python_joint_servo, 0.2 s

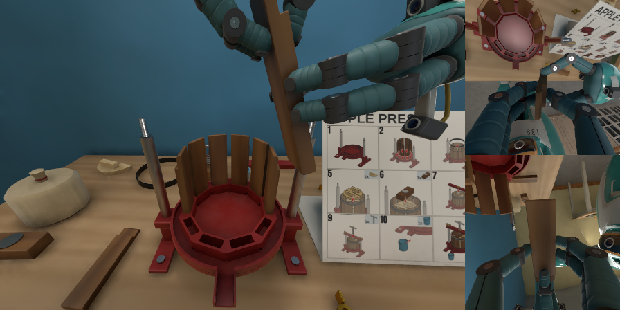R joints 70 78 -73 121 -16 35 6, 354 -56 323, -10 95 -30, -99 -7 11, 31, tips 0 -23 144, 12 25 146, -12 25 146. L joints 92 37 -49 107 -79 94 4, 357 -31 369, -8 -30 -95, 7 -95 29, 7, tips 0 12 145, 12 -13 146, -12 -13 146. Torso joints 481. Base. Head 0 28. Camera 200 0 344, 88 0 -47, 0 -100 0
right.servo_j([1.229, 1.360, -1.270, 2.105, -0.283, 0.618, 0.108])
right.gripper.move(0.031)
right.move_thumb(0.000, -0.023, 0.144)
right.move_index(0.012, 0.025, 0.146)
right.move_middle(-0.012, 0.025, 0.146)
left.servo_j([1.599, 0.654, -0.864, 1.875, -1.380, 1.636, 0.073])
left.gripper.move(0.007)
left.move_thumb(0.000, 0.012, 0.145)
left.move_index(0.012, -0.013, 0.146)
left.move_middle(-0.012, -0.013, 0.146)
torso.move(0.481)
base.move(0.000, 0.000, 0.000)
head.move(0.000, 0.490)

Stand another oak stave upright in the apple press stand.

right.servo_j([1.223, 1.361, -1.266, 2.100, -0.277, 0.625, 0.102])
right.gripper.move(0.016)
right.move_thumb(0.000, 0.006, 0.130)
right.move_index(0.012, -0.001, 0.137)
right.move_middle(-0.012, 0.000, 0.137)
left.servo_j([1.601, 0.650, -0.865, 1.870, -1.381, 1.636, 0.073])
left.gripper.move(0.000)
left.move_thumb(0.000, -0.019, 0.126)
left.move_index(0.012, 0.011, 0.135)
left.move_middle(-0.012, 0.010, 0.135)
base.move(0.002, 0.029, -0.049)
